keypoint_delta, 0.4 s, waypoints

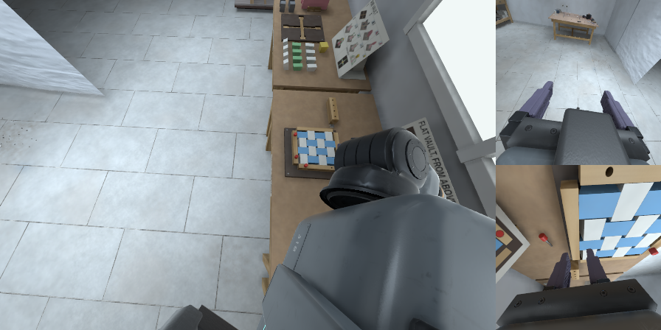R 496 762 401, -2 85 53, -100 2 -7, 32. L -558 297 -241, -93 35 14, 16 2 99, 94. Base. Head -62 69. Camera 875, 0 93 36, 100 0 0

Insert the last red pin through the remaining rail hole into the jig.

R587514542496523459496521453 L500500500 B500500500
